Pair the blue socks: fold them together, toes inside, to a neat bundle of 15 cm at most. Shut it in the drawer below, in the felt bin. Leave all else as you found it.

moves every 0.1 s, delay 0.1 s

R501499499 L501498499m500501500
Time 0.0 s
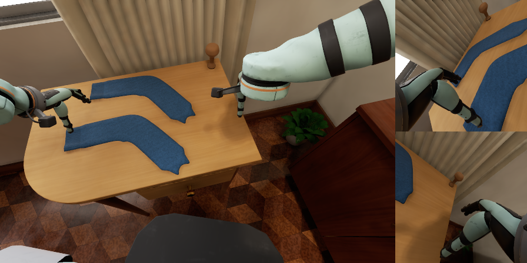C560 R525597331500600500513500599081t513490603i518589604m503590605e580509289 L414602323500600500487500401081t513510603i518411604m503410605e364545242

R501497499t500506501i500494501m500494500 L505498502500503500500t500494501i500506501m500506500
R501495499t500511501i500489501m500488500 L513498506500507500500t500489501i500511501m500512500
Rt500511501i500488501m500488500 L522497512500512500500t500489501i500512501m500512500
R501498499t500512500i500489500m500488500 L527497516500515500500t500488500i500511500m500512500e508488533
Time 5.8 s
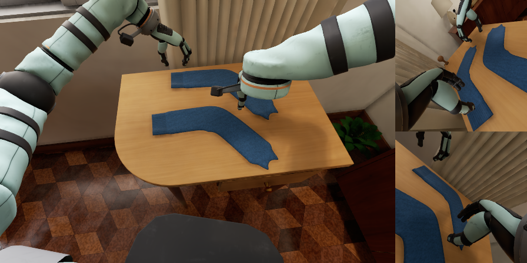C560 R524596330499600499515502599040t513513605i518565605m503566605e579508288 L479594364500600500400500491040t513487605i518435605m503434605e414564307

R490506488491508511500e503506502
R486507484488511515500e504510503
R481506481484514519500e506512503
R476504479481518523500e509515503
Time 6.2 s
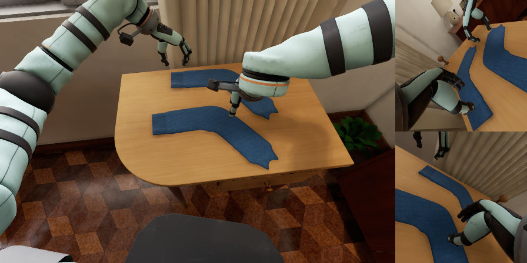C560 R517600323474595482528525593040t513513605i518565605m503566605e581512289 L479594364500600500400500491040t513487605i518435605m503434605e414564307

R472501479478522526500e511517503
R468496479475525528500e511519503
R465489481472528530500e512523503
R464481487469532533500e512524502
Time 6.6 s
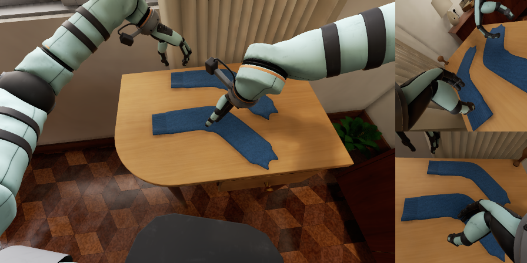C560 R504599315436571470539563567040t513513605i518565605m503566605e584517290 L479594364500600500400500491040t513487605i518435605m503434605e414564307

R464472494466535534500e514522500
R468466502462538535500e513526500
R475461513459541536500e517529498
R484459525456543536500e517530497
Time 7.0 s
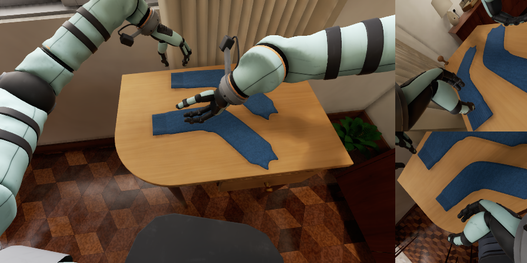C560 R488585315402516493516599504040t513513605i518565605m503566605e589526290 L479594364500600500400500491040t513487605i518435605m503434605e414565307

R495460536453543536500e516531496
R507464544451543536500e516532494
R520472549449543536500e517531492
R532482551448543536500
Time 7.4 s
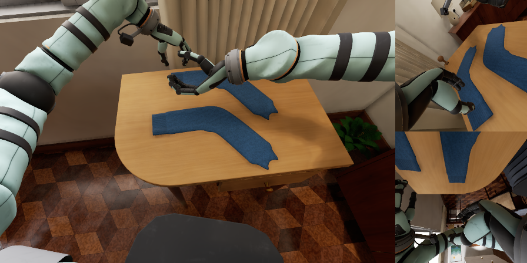C560 R489567337426487566441561446040t513513605i518565605m503566605e597539287 L479594364500600500400500491040t513487605i518435605m503434605e414564307

R542493550448542534500
R548502545450540533500
R552511538453539530500e513524488
R554518528456537526500e512521488
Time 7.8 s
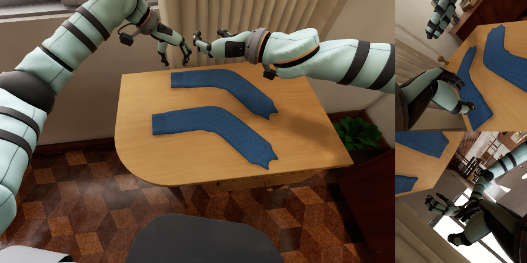C560 R507568357470521593405494471040t513513605i518565605m503566605e602547284 L479594364500600500400500491040t513487605i518435605m503434605e414564307

R553523516459535522500e512516488
R550525506461532518500e511513489
R544525496464527514500e510509490
R538524488466523510500e508506491
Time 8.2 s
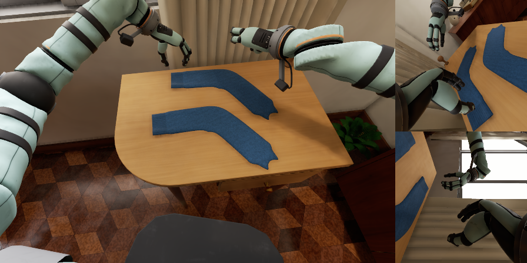C560 R530580362499570571412465533040t513513605i518565605m503566605e608553279 L479594364500600500400500491040t513487605i518435605m503434605e414564307

R532522482468520508500e507505492
R526518477471516506500e506504493
R520514475474512505500e505504494
R516510476477509504500e504502495
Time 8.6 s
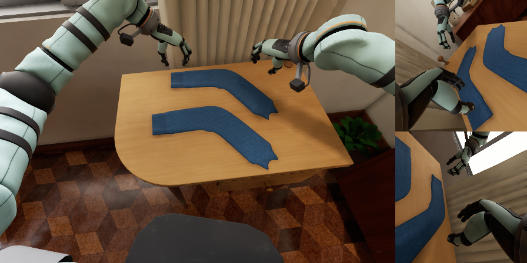C560 R543590353504595532430480568040t513513605i518565605m503566605e612556274 L479594364500600500400500491040t513487605i518435605m503434605e414564307

R512507478480507503500e503502496
R508504482485505502500e502503497
R506502485489503502500e501501498
R504501489492502501500e500501500
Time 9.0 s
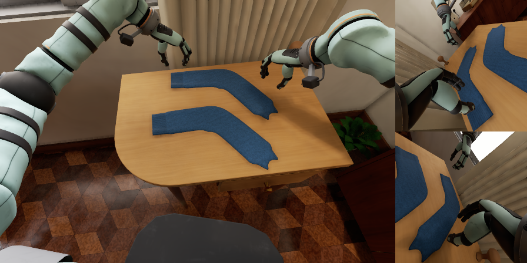C560 R549594343500600504437497578040t513513605i518565605m503566605e614557271 L479594364500600500400500491040t513487605i518435605m503434605e414564307

hold
R500499498499500500500
hold
hold
hold
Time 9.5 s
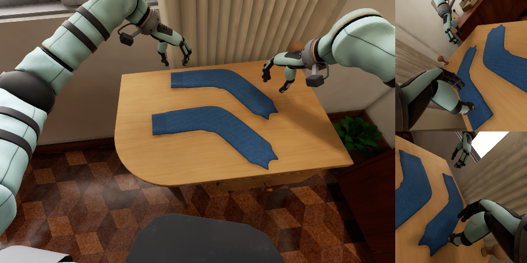C560 R549594342500600500438500579040t513513605i518565605m503566605e615557271 L479594364500600500400500491040t513487605i518435605m503434605e414564307

hold
hold
R499498499
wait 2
R499510499 L500510505
R499522499 L500523512
R500531500 L501531517
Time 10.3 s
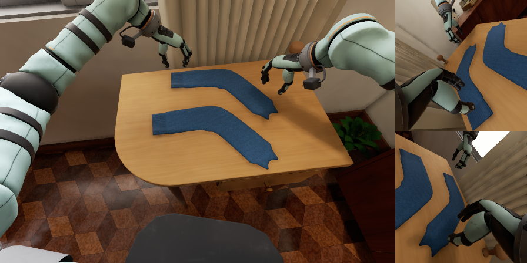C560 R549598342500600500438500578040t513513605i518565605m503566605e614558271 L479598366500600500400500491040t513487605i518435605m503434605e415565307

R499535499499500500500 L501534519
R499530499 L501530515
R499522499 L501523508
R500518498 L500519504
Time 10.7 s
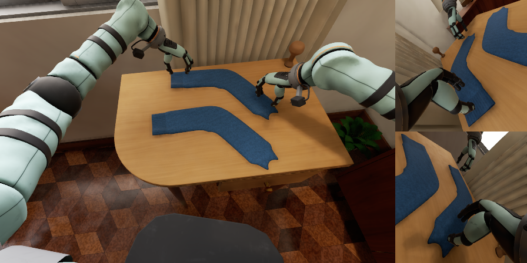C560 R548612342500600499438501578040t513513605i518565605m503566605e613565270 L479612373500600499400500491040t513487605i518435605m503434605e424569308

R500518498 L499518502
R499518499 L500517500
R500517499 L500516499
R500509499 L500509498
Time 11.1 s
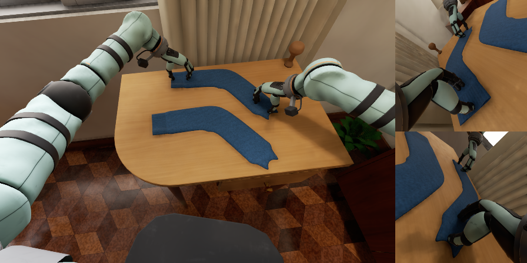C560 R548620342500600499438500578039t513513605i518565605m503565605e612570269 L479620375500600500400500491040t513487605i518435605m504435605e429572308

L499507498500501501500
R500507500499500500500
hold
Lt502499500
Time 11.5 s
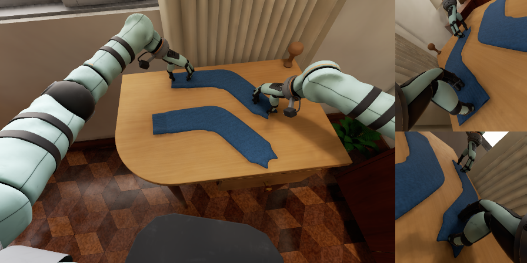C560 R549620344499600501438499579039t512513604i517565605m503565605e611572271 L480620376500600501400500492040t512488604i517435605m503435605e430573310

R500506500t501503500i500498500m500498501 L499506500t501496500i500502500m500502500
R499504501t500505500i500495500m500496501 L501504500t501494500i500504500m500504500
R498502502 L503502500
R497502503t500505500i500495500m500495500 L503502500i500504500m500504500
R498502502t500505500i500496500m500495500 L503502500t501495500i500504500m500504500
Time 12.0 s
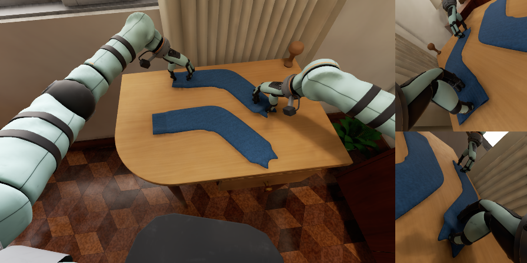C560 R548620344499600500438500578032t512516605i517561605m503561605e611571271 L481620376500600500400500492034t512485605i517439605m503439605e431572309

R498502502i500496500m500496500 L503502499i500504501m500504501
R498502502t500505500i500496501m500496501 L503502499t500495500i500504501m500504501
R498502502t501505500i500497501m500496501 L503502499t500495500i500504500m500504500
R498502502t501506499i500496500m500496500 L503502499t500495500i500506500m500505500
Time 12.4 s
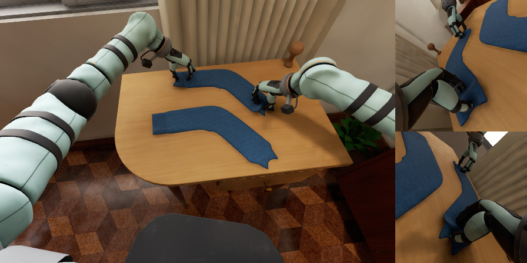C560 R547620345500600500438500578023t512520605i517556605m503555605e610571272 L482620376499600500400500492025t512482605i517444606m504444605e432572309

R498502502t500506500i501495500m500495500 L503502500t500494500i500505500m500505500
R498502502i501495500m500496500 L503502500t501494500i500505500m500504500
R498502502t500504500i500496500m500496500 L503502499t500494500i500505500m500504500
R498502501t500505499i500496500m500496500 L502502499t500493499i500505500m500504500
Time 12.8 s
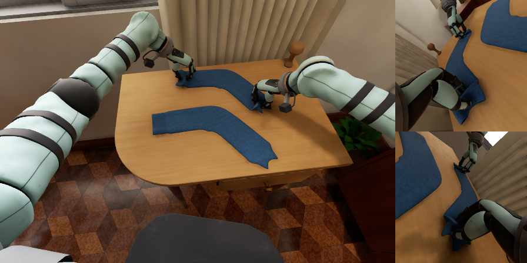C560 R546620346499600500438500578012t513525605i518549605m503550605e609572273 L483620376499600500400499492015t512478605i517450605m504450605e433572310

R499502501t500506500i500496501m500496501 L502502499t500493499i500505500m500504500
R499502501i500496501m500496501 Lt501493500i500506500m500504501
Rt500504500i500495499m500496500 Li500506499m500504500
R500500499t500506500i500494498m500495500 L500500499t501494500i500506499m500505500
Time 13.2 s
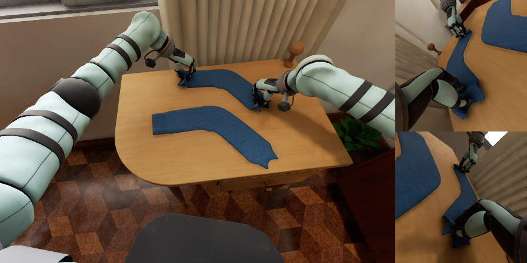C560 R545620347499600500438500578002t513529605i518544606m503545605e608572273 L484620376500600500400500492005t512473605i518456606m504454606e434572310

R500490499t500507499m500495500 L500490499i500505498m500506499
R500478498t500505499m500495500 L499478497t500497499m500505500
R498471490500499500500t501511496i499495498m500497498 L497471488500499499500t501490497i499506498m500502499
R495474480t502525490i498486494m501493495 L495474476500498499500t503475491i498513494m501506496
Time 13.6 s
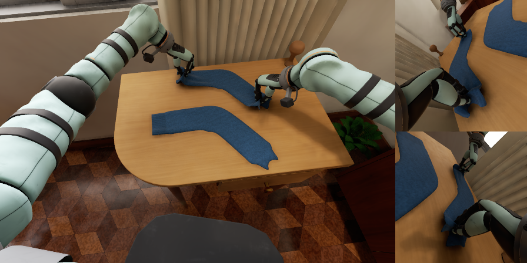C560 R545614345500600500438500578000t513530606i518542605m503542606e609569272 L484614374499600500400499492001t512473606i518460605m503459606e431570309

R493483471500498500500t504536481i497478488m501489492 L492484465500498500500t505463482i497520489m501510493
R492493465500497500500t505538478i497476486m501488492 L491493458500497500500t506460478i497524485m501512492e460508484
R492499464499497500500 L491498456499497499500i496524486
R492500463499497500500 L491500455498498499500m501511493
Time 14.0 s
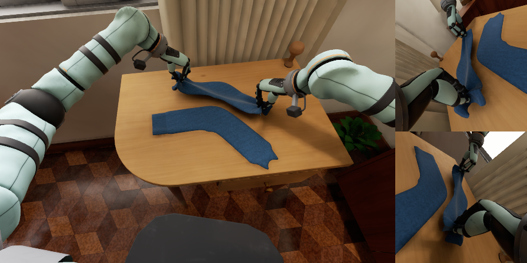C560 R542609333500600501435500576000t513531605i518542605m504542605e614565269 L481609360499600502401499487000t512471605i518459605m503459605e415573304

R492501463499496500500 L491501456499498500500
R492502464 L491502458499497500500
R493503470500498500500 L492503464
R494505476500498500500 L493505472
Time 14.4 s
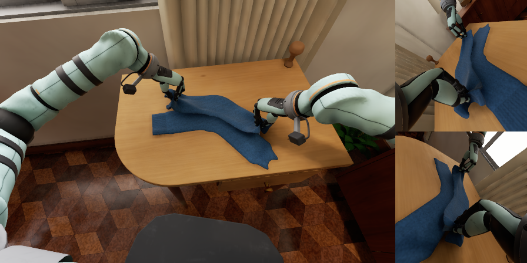C560 R539610318500600500432500574000t513532605i518542605m504542605e618565263 L478610341500600501401500483000t512470605i518459605m504459605e400575295

R495509481 L494509478
R495511483 L495512482499499500500
R494512483 L495512484
R495511485 L495511485
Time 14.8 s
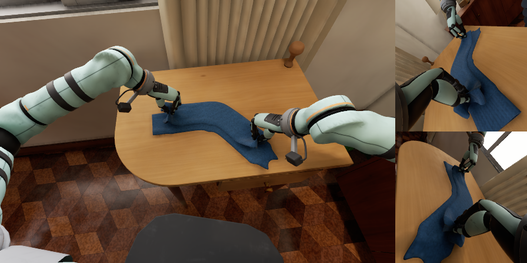C560 R537614309500600500431500573000t513532605i518542605m504542605e619568260 L475614332500600500402500482000t512470605i518459605m504459605e394577289

R497507490499500500500 L497506490
hold
hold
hold
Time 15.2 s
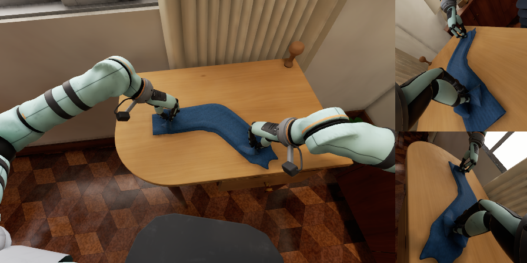C560 R536617306500600499431501573000t513532605i518542605m504542605e619571259 L474617329500600500402500482000t512470605i518459605m504459605e391579286

hold
hold
L499499499
hold
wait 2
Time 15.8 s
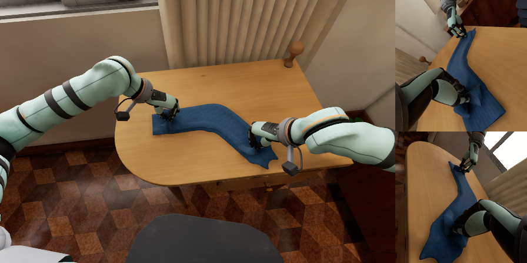C560 R536617306500600499431501573000t513532605i518542605m504542605e619571259 L474617329500600500402500482000t512470605i518460605m504459605e391579286

R502499497t504533482i497480489m500491494 L497499499t504466482i497520489m500508495
R504499495t502513494i499499498m499505499 L495499498t502486494i499502498m499494500
R504499495t500487500i500520502m499520501 L494498498t500510499i500480502m499482501
R504499496t500477500i500525500m498522501 L495498498t500520500i500476501m500474501
R503498497t500473500i499524499m499519500 L497499498t500525500i500474499m500477500
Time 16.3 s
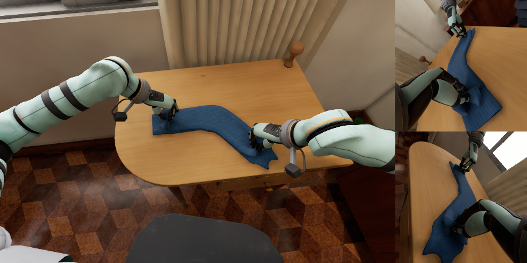C560 R537617305500600499431500573002t513533604i518547606m504548605e620570257 L472617329500600500402500482003t513469604i518454606m503452605e390578285

R501498497t500485499i500513498m500512499 L498499499t500515500i500485498m500487499
Rt500495499i500504499 Li500494499
R500497499m500503500 L499496499t500501500m500499500
R501486499 L500485499i500501500m500501500
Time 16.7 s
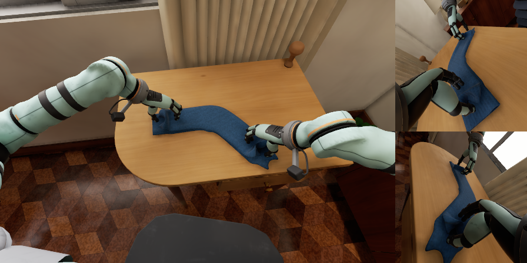C560 R538617304500600499431500573047t513509604i518569605m504568605e621570257 L471617329500600500402500482047t513491604i518431605m503431605e389578284

R503475499 L502472498500501500500t500499500
R513469501 L510467494500504500500
R526468503 L520469491500507500500
R539476504 L531480487500512501500
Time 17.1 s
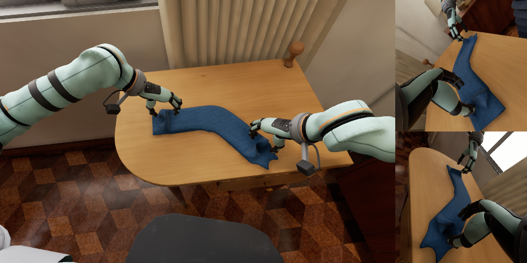C560 R541608305500600499431501573047t513510604i518569605m504569605e624563256 L473607328500600500401500485046t512490604i518431605m503431605e389573287

R546485505 L539491484500517501500e531506523
R547489506500499500500 L543497482500519500500
R545490506 L544499481500519500500
R536491504 L545499481500519500500
